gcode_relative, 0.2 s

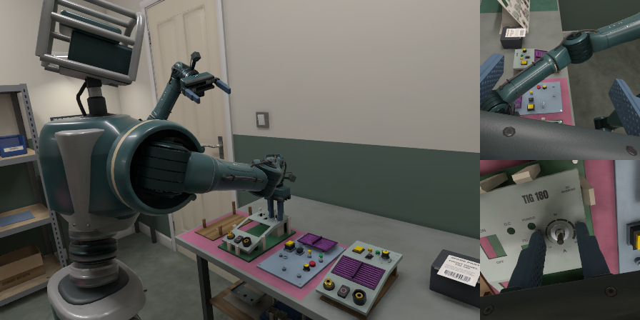R 590 -41 77, -1 0 -100, 0 -100 0, 32. L 424 65 541, -7 -90 -43, -97 17 -19, 110. Base. Camera -222 -725 547, 67 71 -22, 71 -70 -7

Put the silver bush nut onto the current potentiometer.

T1 G91 G1 X-8.0 Y-9.7 Z19.7 A0.2 B-0.1 C-7.6 S35.1
